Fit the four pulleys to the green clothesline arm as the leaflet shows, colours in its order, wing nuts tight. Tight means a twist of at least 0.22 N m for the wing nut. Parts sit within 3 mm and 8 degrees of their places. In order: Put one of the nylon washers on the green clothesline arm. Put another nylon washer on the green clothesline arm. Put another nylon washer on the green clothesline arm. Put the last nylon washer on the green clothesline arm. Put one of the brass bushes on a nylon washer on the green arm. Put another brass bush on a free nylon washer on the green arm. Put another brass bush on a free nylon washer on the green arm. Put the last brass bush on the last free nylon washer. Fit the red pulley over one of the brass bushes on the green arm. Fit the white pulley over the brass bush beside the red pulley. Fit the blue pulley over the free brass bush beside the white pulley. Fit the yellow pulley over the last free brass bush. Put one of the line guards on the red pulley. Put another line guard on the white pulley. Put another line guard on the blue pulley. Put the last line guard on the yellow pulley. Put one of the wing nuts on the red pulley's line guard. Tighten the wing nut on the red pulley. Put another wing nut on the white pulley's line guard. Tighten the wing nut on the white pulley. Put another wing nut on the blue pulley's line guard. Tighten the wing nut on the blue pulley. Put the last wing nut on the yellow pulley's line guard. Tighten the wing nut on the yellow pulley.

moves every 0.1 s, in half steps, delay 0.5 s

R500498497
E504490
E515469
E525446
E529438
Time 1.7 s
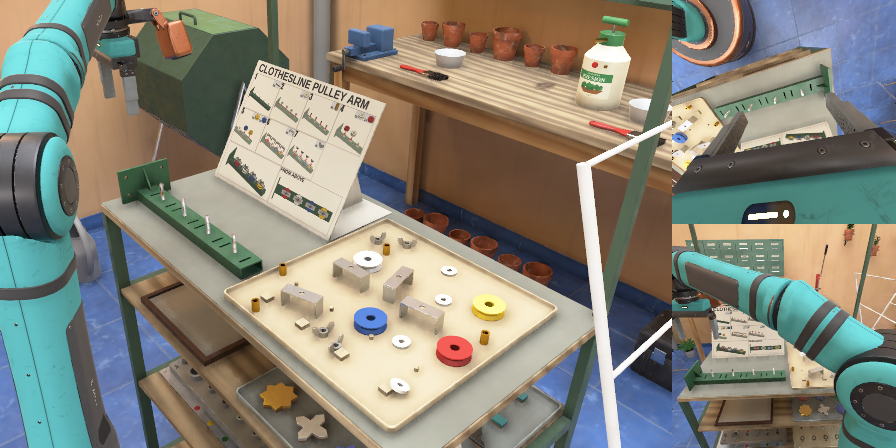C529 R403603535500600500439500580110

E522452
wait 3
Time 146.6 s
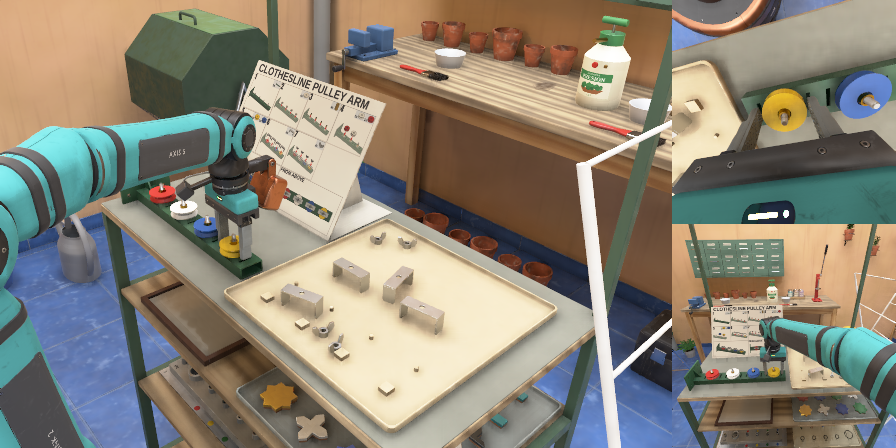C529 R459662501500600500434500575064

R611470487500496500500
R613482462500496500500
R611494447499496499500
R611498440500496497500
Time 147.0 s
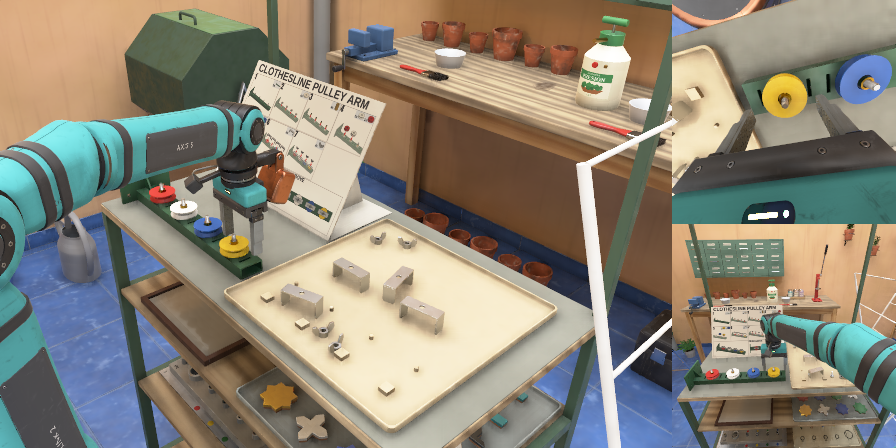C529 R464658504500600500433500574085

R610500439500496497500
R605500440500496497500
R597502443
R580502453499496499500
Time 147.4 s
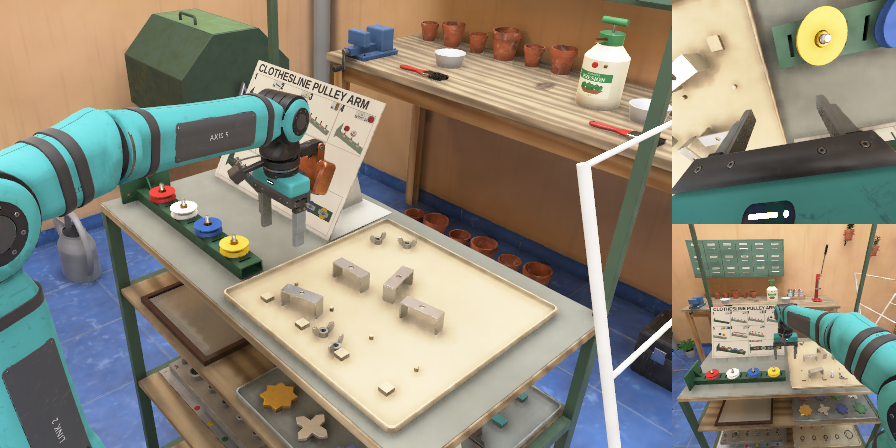C529 R484654501499600500432499573085

R556502466
R533500479
R513498490
hold
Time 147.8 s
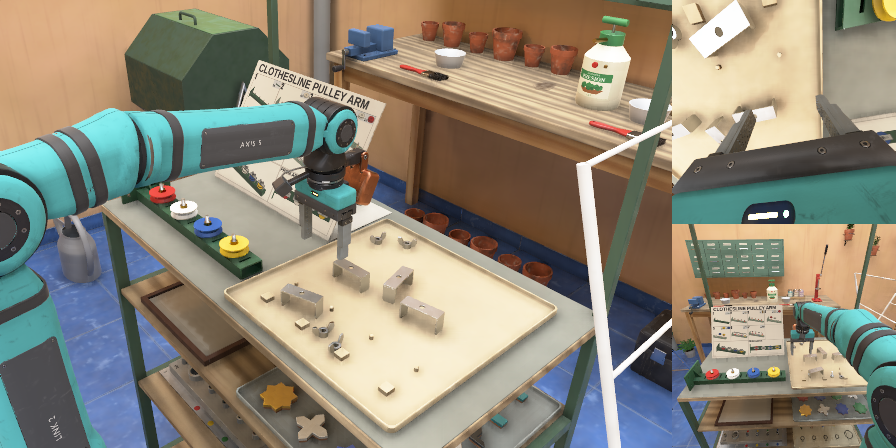C529 R506654489500600500430499571085

hold
hold
hold
R499508499
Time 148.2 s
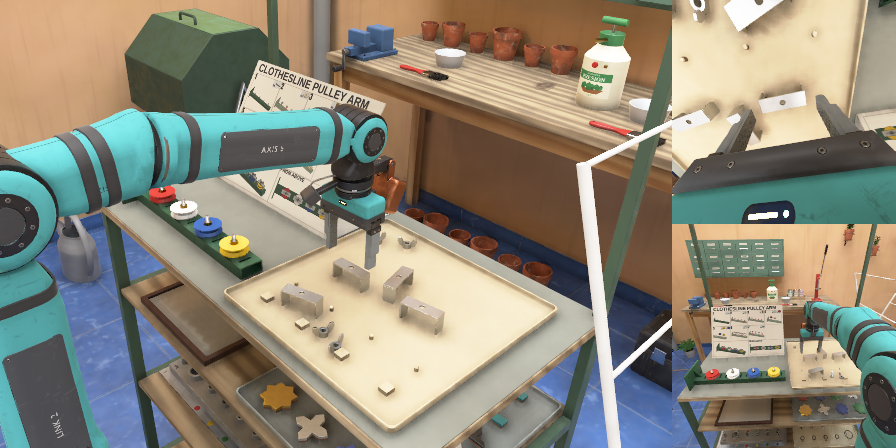C529 R514654485500600500429500570085

R499520499500502500500
R500534497
R500540497
R499534499
R499524499
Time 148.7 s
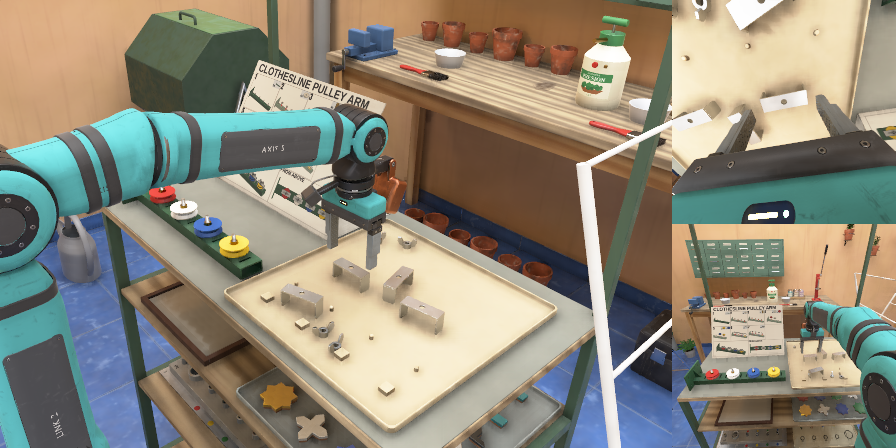C529 R514654485500600500429500570085

hold
R499504499
hold
R499498499501502499475
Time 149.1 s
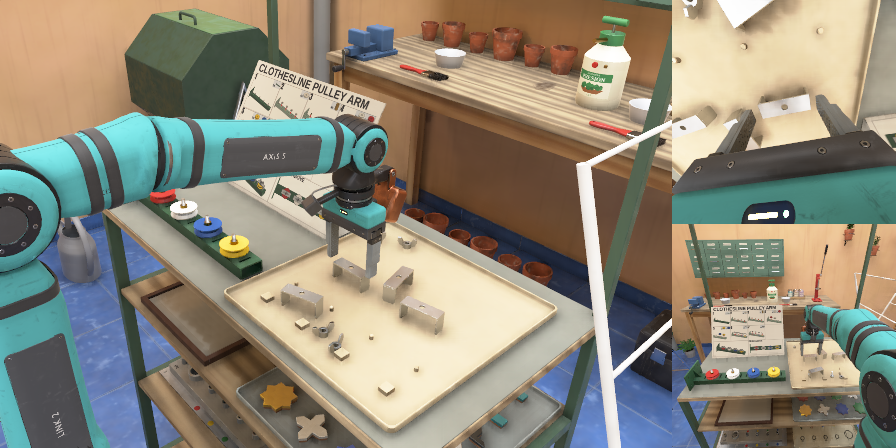C529 R514660484500600500429500571085

hold
R499498499500500500500
hold
hold
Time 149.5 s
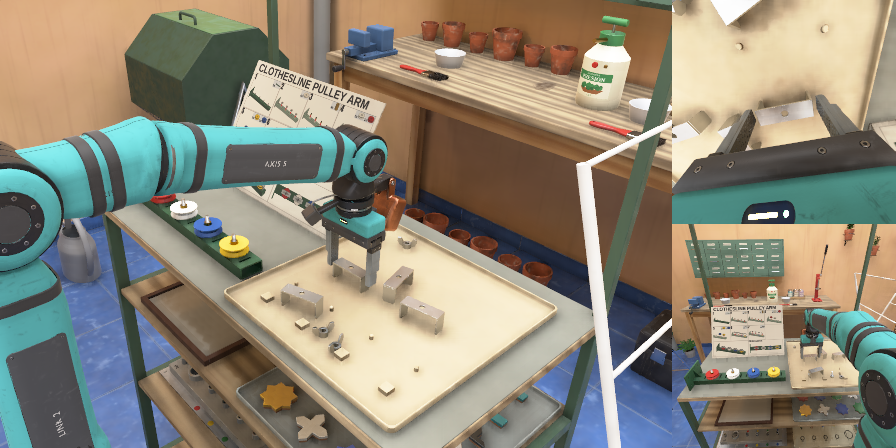C529 R514663484500600500429500571085

hold
R483492509
R465486521
R438476540
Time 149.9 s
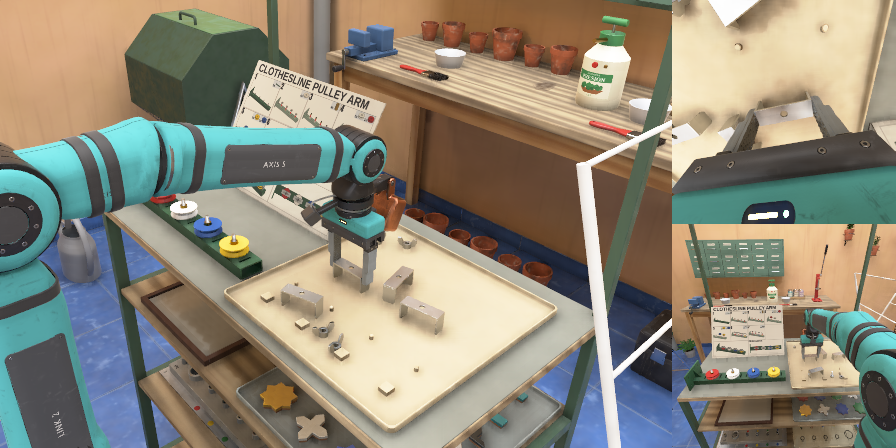C529 R514663484500600500430500571071

R418468554500502500500
R406464564
R401462566501502501500
R400462565
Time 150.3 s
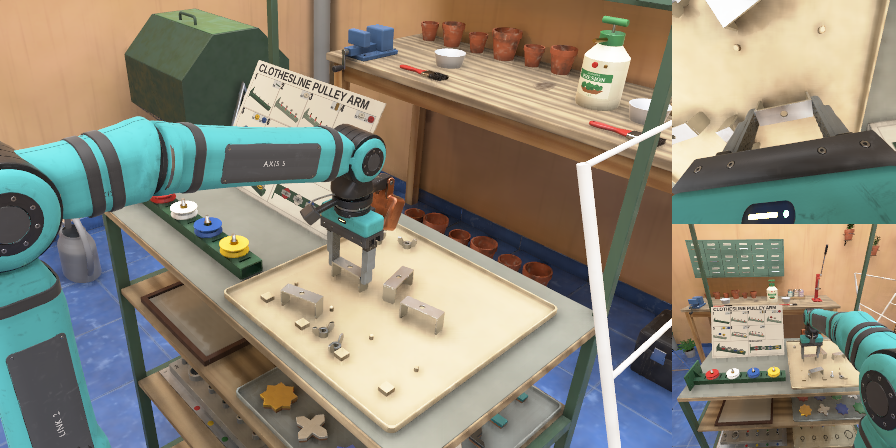C529 R511662486500600500430500571071

R400462565501502501500
R399464567
R399468567501502501500
R400470567501502501500
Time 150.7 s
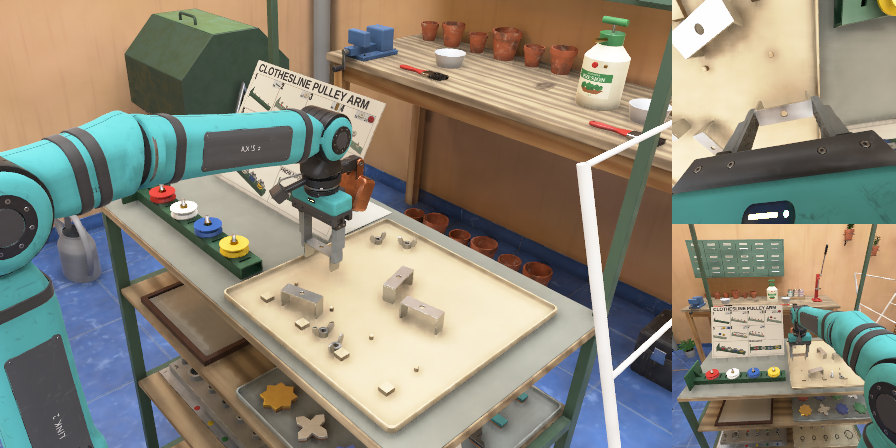C529 R498658496501600499430501572071

R398472566
R397474568501502501500
R397476568
R397480568501502501500
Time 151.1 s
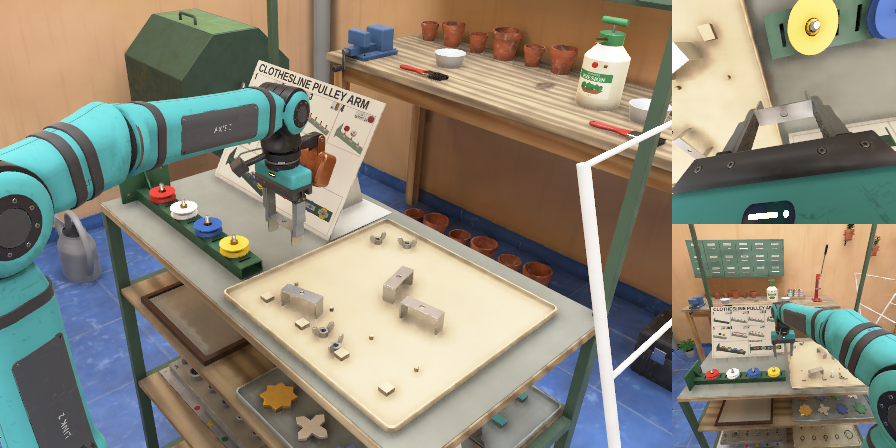C529 R478651509501600500431501572071

R398482569
R396486568
R397486568501502501500
R397490568
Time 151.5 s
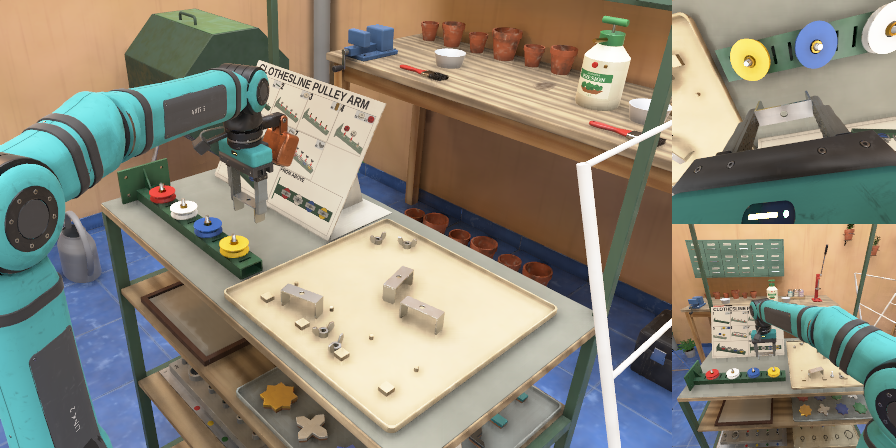C529 R462647520501600500432501573071

R397490568
R397492569500502503500
R398492567
R410500561
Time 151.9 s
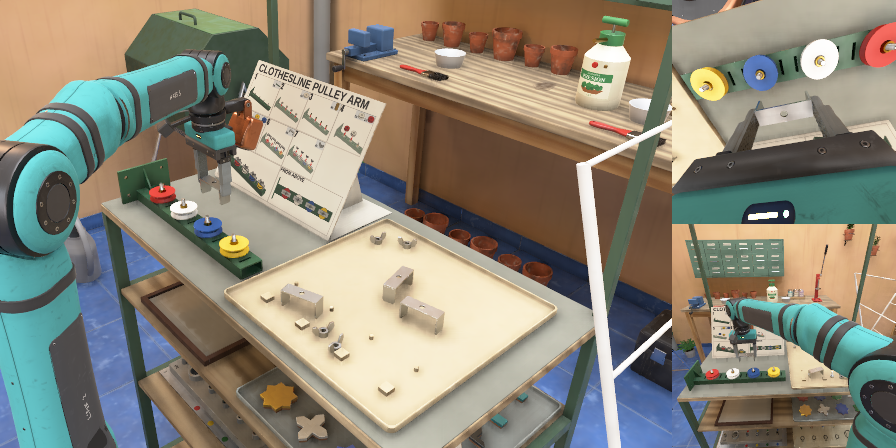C529 R440644535501600500432501574071

R423508550
R452518530
R477522514
R493516502
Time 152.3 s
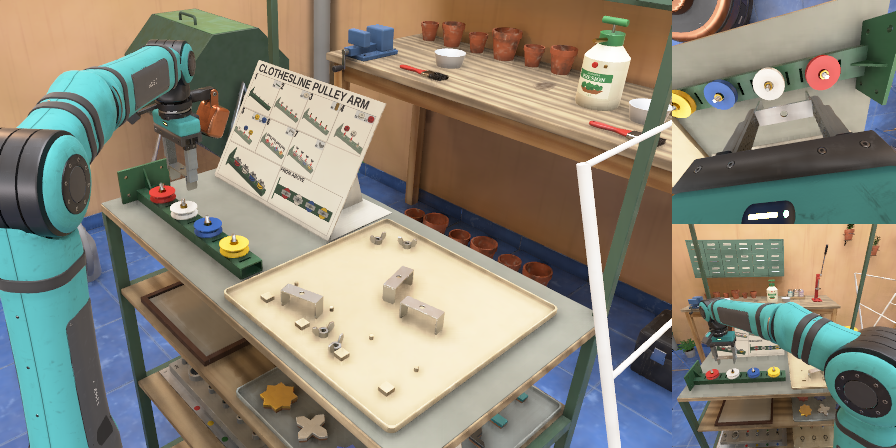C529 R422643548500600500433500575071

R499506499
hold
hold
hold
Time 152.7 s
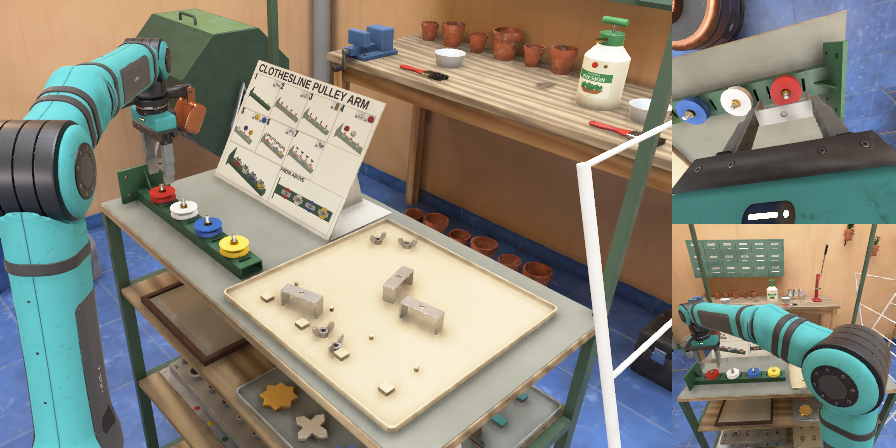C529 R412645555500600500433500575071

R500502497
R500506497
R500508497
R500508497
R500510497
R500510497
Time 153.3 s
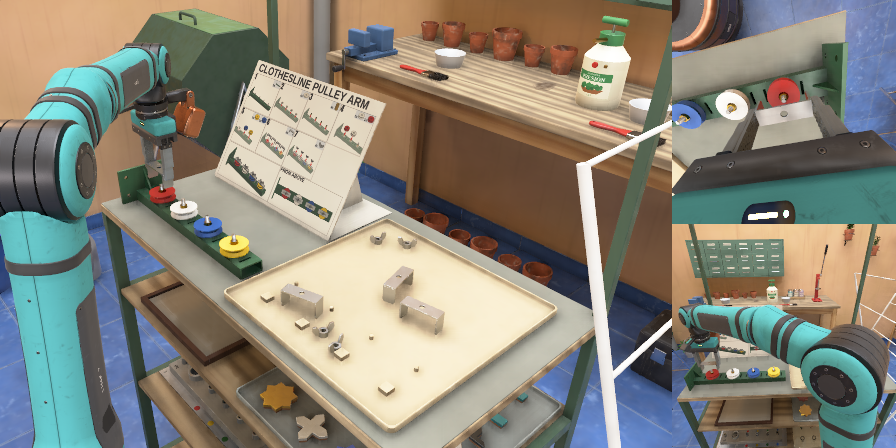C529 R411647555500600500433500575071

R499510499
R499508499
R500508497
R500508497
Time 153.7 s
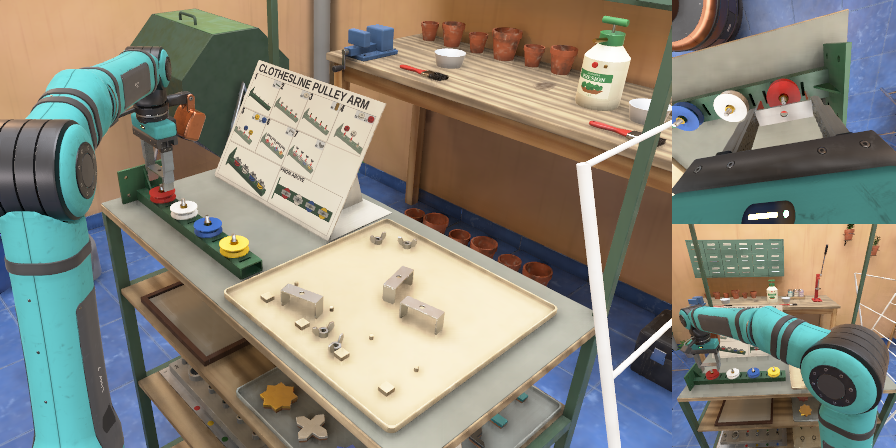C529 R411649555500600500433500575071

R500508497
R500510497
R500510497
R500510497
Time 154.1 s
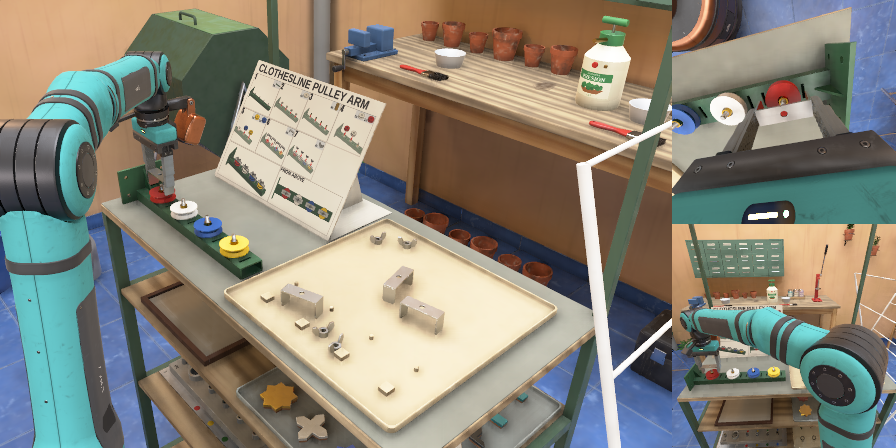C529 R411652555500600500433500575071

R500508497
R500508497
R500508497
R500510497
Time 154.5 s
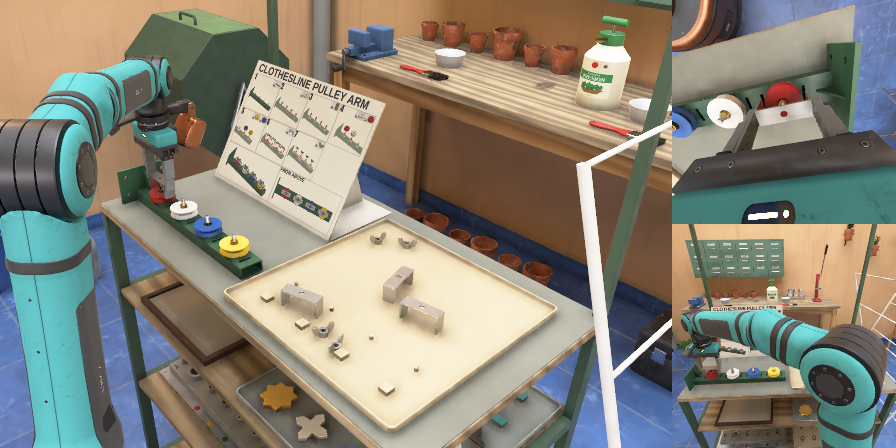C529 R411654555500600500433500575071

R500510497
R500510497
R500508497
R500508497
